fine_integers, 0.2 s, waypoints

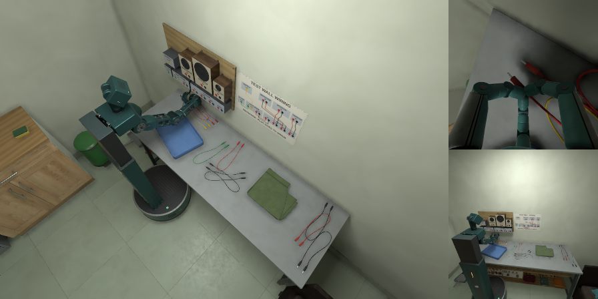R 612 212 35, 1 54 -84, 1 -84 -54, 1, tips 0 -6 134, 9 5 137, -9 5 137. Base. Camera -214 -1031 1620, 38 35 -86, 67 -74 0
61158,21234,3461,-25679,-72,-135,122,0,-562,13359,944,545,13719,-885,511,13721,0,0,0

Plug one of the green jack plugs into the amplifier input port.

56372,24988,6461,-23566,-1028,-2726,0,0,147,12954,-562,-358,12418,713,-388,12421,-12,0,-1
